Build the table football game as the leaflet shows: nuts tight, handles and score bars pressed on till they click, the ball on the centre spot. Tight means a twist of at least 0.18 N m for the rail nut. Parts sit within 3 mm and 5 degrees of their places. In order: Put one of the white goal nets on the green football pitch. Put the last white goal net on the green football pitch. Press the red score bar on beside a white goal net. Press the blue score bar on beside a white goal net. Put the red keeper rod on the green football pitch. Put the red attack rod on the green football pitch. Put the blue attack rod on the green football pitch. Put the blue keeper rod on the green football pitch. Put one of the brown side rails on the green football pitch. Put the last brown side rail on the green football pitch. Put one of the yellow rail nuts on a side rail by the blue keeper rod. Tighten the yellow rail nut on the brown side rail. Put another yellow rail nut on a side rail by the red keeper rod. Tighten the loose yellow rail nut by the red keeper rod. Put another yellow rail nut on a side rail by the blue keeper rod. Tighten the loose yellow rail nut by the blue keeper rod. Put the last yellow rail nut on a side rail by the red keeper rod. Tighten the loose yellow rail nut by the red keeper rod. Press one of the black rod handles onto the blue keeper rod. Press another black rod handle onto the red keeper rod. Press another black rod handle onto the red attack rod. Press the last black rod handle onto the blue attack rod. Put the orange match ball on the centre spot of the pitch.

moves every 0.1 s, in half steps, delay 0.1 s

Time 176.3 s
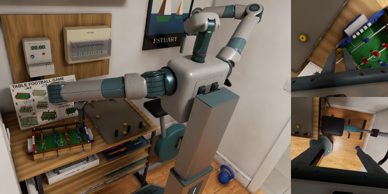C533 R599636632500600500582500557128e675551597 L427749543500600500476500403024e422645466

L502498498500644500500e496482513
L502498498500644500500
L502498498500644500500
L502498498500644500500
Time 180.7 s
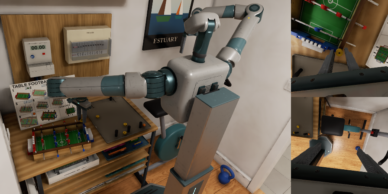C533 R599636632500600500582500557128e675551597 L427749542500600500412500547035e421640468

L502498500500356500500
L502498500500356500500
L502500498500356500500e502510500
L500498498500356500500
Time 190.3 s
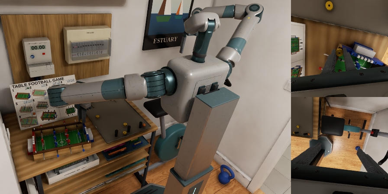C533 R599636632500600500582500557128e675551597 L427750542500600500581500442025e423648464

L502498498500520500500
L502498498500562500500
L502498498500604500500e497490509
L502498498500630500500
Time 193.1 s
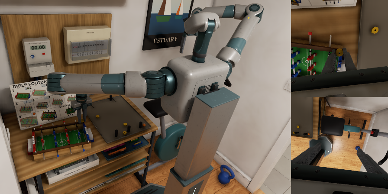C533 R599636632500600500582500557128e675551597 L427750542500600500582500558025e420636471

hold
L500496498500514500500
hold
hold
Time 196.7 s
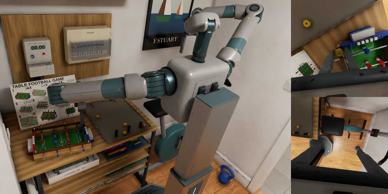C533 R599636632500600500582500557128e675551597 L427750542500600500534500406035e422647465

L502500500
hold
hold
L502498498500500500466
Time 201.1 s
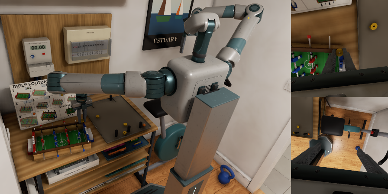C533 R599636632500600500582500557128e675552596 L427750542500600500582500557023e420636471

hold
hold
hold
hold
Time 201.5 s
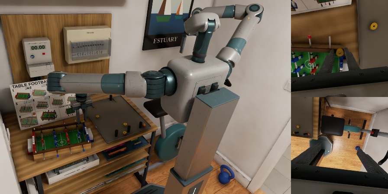C533 R599636632500600500582500557128e675552596 L427750542500600500582500557036e420636471

hold
hold
hold
hold
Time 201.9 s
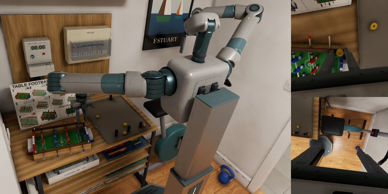C533 R599636632500600500582500557128e675552597 L427750542500600500582500557036e420636471

hold
hold
hold
hold
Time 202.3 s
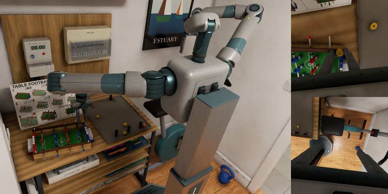C533 R599636632500600500582500557128e675552596 L427750542500600500582500557036e420636471

hold
hold
hold
hold
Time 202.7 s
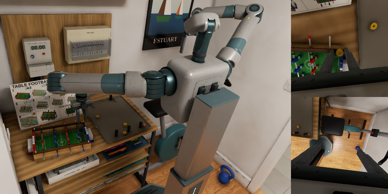C533 R599636632500600500582500557128e675552596 L427750542500600500582500557036e420636471

hold
hold
hold
hold
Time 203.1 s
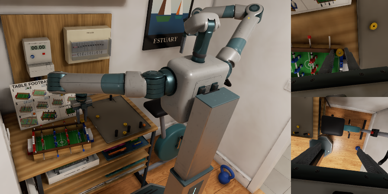C533 R599636632500600500582500557128e675552596 L427750542500600500582500557036e420636471

hold
hold
hold
hold
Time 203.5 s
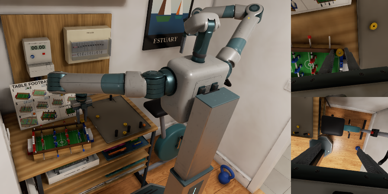C533 R599636632500600500582500557128e675552596 L427750542500600500582500557036e420636471

hold
hold
hold
hold
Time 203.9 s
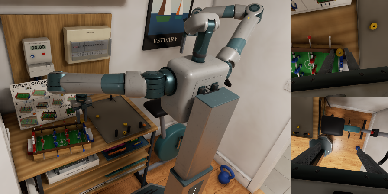C533 R599636632500600500582500557128e675552596 L427750542500600500582500557036e420636471

hold
hold
hold
hold
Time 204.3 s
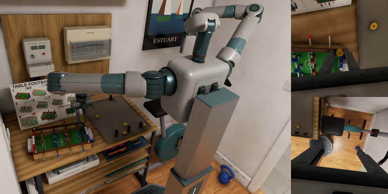C533 R599636632500600500582500557128e675552596 L427750542500600500582500557036e420636471

hold
hold
hold
hold
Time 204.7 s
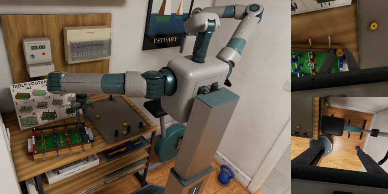C533 R599636632500600500582500557128e675552596 L427750542500600500582500557036e420636471

hold
hold
hold
hold
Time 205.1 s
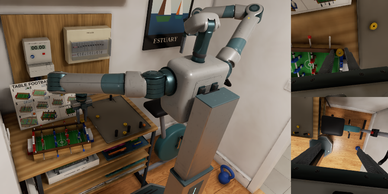C533 R599636632500600500582500557128e675552596 L427750542500600500582500557036e420636471

hold
hold
hold
hold
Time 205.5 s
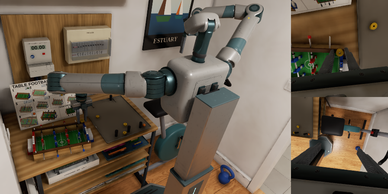C533 R599636632500600500582500557128e675552596 L427750542500600500582500557036e420636471

hold
hold
hold
hold
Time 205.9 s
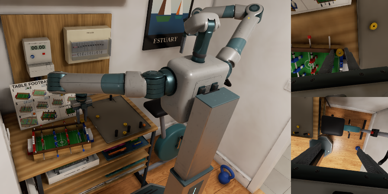C533 R599636632500600500582500557128e675552596 L427750542500600500582500557036e420636471

hold
hold
hold
hold
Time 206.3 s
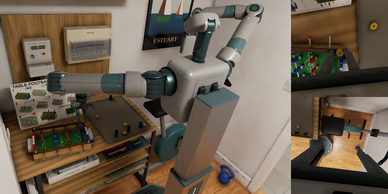C533 R599636632500600500582500557128e675552596 L427750542500600500582500557036e420636471

hold
hold
hold
hold
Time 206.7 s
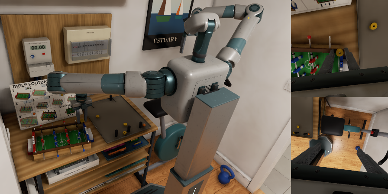C533 R599636632500600500582500557128e675552596 L427750542500600500582500557036e420636471

hold
hold
hold
hold
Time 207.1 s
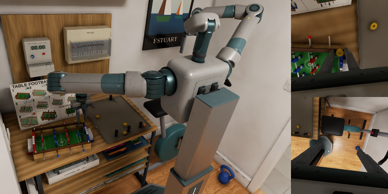C533 R599636632500600500582500557128e675552596 L427750542500600500582500557036e420636471

hold
hold
hold
hold
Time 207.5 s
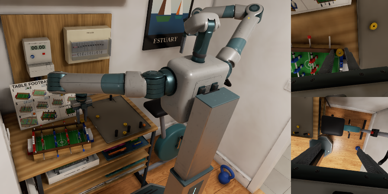C533 R599636632500600500582500557128e675552596 L427750542500600500582500557036e420636471

hold
hold
hold
hold
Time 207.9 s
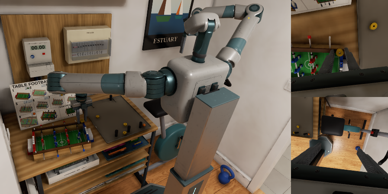C533 R599636632500600500582500557128e675552596 L427750542500600500582500557036e420636471

hold
hold
hold
hold
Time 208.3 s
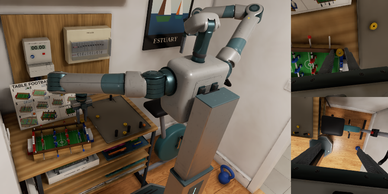C533 R599636632500600500582500557128e675552596 L427750542500600500582500557036e420636471

hold
hold
hold
hold
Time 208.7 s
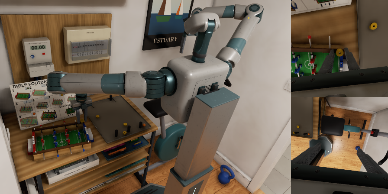C533 R599636632500600500582500557128e675552596 L427750542500600500582500557036e420636471

hold
hold
hold
hold
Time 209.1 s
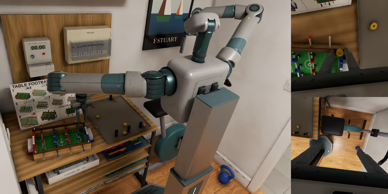C533 R599636632500600500582500557128e675552596 L427750542500600500582500557036e420636471

hold
hold
hold
hold
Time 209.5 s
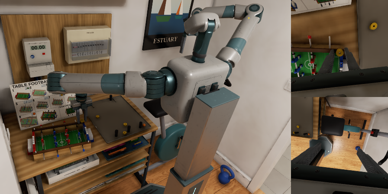C533 R599636632500600500582500557128e675552596 L427750542500600500582500557036e420636471

hold
hold
hold
hold
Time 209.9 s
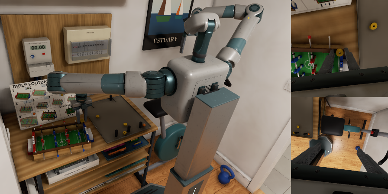C533 R599636632500600500582500557128e675552596 L427750542500600500582500557036e420636471

hold
hold
L502498500500500500464
hold
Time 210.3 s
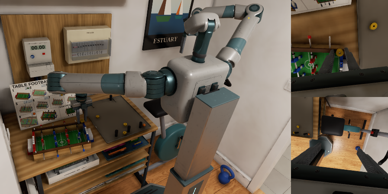C533 R599636632500600500582500557128e675552596 L427750542500600500582500557036e420636471

hold
hold
L502498498500502500500
L502498498500518500500
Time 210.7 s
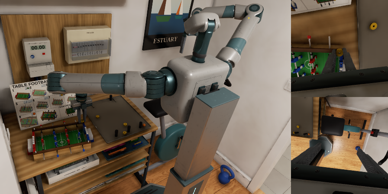C533 R599636632500600500582500557128e675552596 L427750542500600500582500557024e420636472

L502498498500532500500
L502498498500532500500
L502498498500522500500
hold
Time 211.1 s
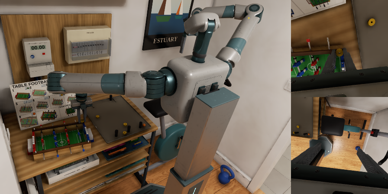C533 R599636632500600500582500557128e675552596 L427750542500600499589500546025e420636472

hold
hold
hold
hold
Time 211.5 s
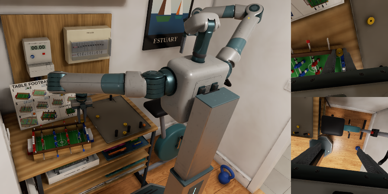C533 R599636632500600500582500557128e675552596 L427750542500600499590500544025e420636472

hold
hold
hold
L500498498502502500515
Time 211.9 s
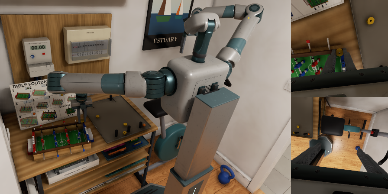C533 R599636632500600500582500557128e675552596 L427750542500600499590500544025e420636472

L500498498502502500512
hold
L502498500500500500500
hold
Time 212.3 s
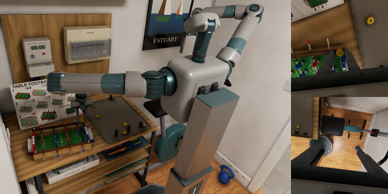C533 R599636632500600500582500557128e675552596 L427750542500600500590500543037e420636471

hold
L502498498
hold
hold
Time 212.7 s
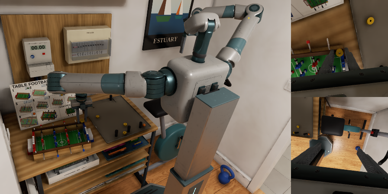C533 R599636632500600500582500557128e675552596 L427750543500600500590500543037e420636471

hold
hold
hold
L502482500
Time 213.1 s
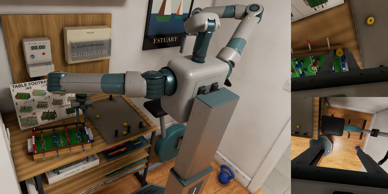C533 R599636632500600500582500557128e675552596 L427750542500600500590500543037e420636471

L502462500
L508432501500494500500e495464491
L521410503500484500500e494456487
L544404509500464500500e495458497
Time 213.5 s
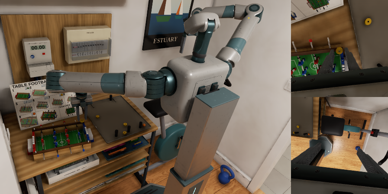C533 R599636632500600500582500557128e675552596 L427745543500600500590500544037e420633470

L571414517500444500500
L599442525498422500500e502508524
L618468530498406498503e509556533
L630496533498394498500e518600538
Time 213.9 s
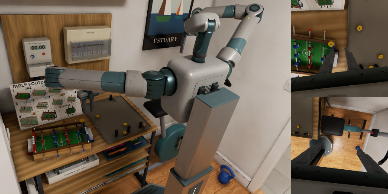C533 R599636632500600500582500557128e675552597 L439731546500600500570500571037e419628470

L635512536500388500500e529628544
L637530536500386500500e538636553
L637540534500386500500e544622564
L637552534500386500500
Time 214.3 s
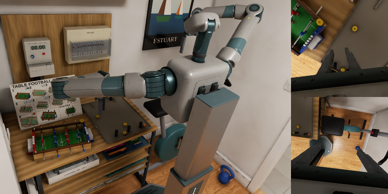C533 R599636632500600500582500557128e675551597 L461733552500600500516500599040e423646476

L639560535500386500500
L639570535500386500500
L637578536500388500500
L622580530502400500500
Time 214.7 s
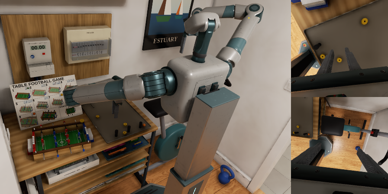C533 R599636632500600500582500557128e675551597 L483743558500600499453501588040e432663489

L603576525502416500500
L573566515502440500500
L546554509500462500500
L523534505500480500500
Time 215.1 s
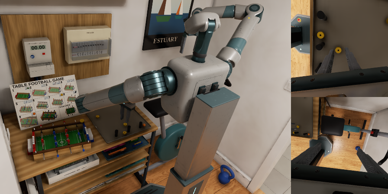C533 R599636632500600500582500557128e675551597 L499756562500600499419501559040e444679497

hold
hold
hold
L500500498502500500500
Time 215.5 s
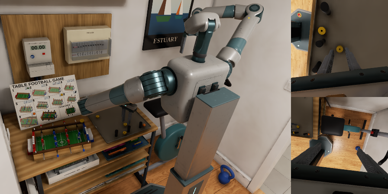C533 R599636632500600500582500557128e675551597 L501759563500600499416501554040e447683498

hold
hold
hold
hold
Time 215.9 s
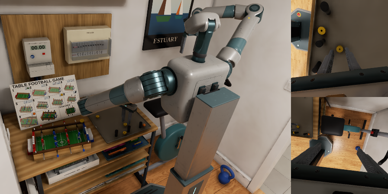C533 R599636632500600500582500557128e675551597 L501759563500600500416500554040e447683498

hold
hold
L497508494
L493520491
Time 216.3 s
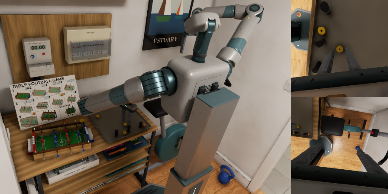C533 R599636632500600500582500557128e675551597 L501759563500600500416500554040e447683498

L493530491
L495532495
L499522496
L499512496
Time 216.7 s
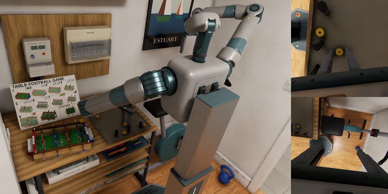C533 R599636632500600500582500557128e675551597 L500764562500600500416500554040e448684496

hold
L500500498500500502461
hold
hold
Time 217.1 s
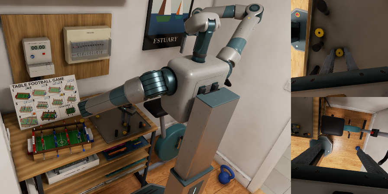C533 R599636632500600500582500557128e675551597 L500765562500600500416500554025e448685496

hold
hold
hold
hold
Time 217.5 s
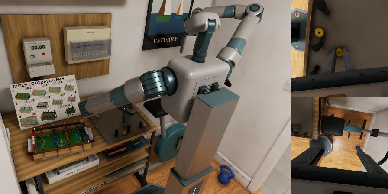C533 R599636632500600500582500557128e675551597 L500765562500600500416500554024e448685496

hold
L499498496
hold
hold
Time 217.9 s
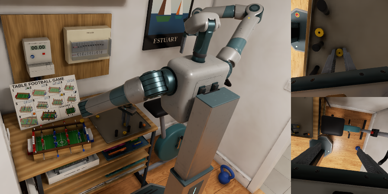C533 R599636632500600500582500557128e675551597 L500765562500600500416500554024e448685496

hold
hold
hold
L495486495502496500500
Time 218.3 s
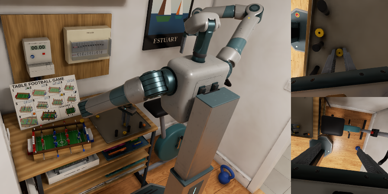C533 R599636632500600500582500557128e675551597 L500765562500600500416500554024e448685496

L487470492502490500500
L465452485502472500500
L442442477500452498500
L412438465500426498500
